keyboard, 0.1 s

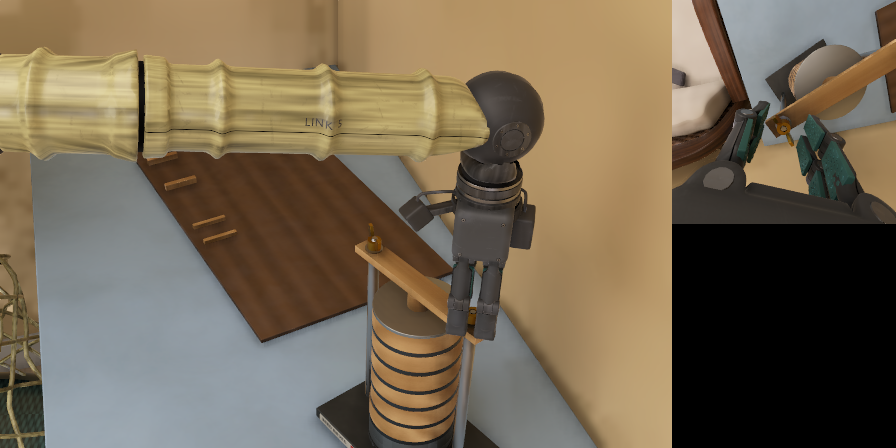R 148 646 751, 0 100 1, 22 -1 98, 48. Base. Camera 942, 0 58 81, 100 0 0

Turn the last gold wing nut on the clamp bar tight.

-
